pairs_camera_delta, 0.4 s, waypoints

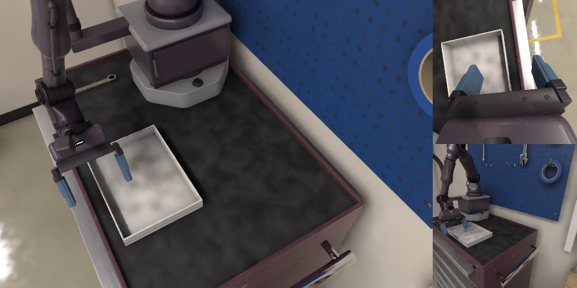R -213 76 690, 36 92 18, -87 40 -29, 94. Camera 1614, -1 -62 -79

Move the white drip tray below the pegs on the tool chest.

position x=+0 y=+19 z=+22 rotation rx=+0.0 ry=-0.2 rz=-0.1 grip=-40
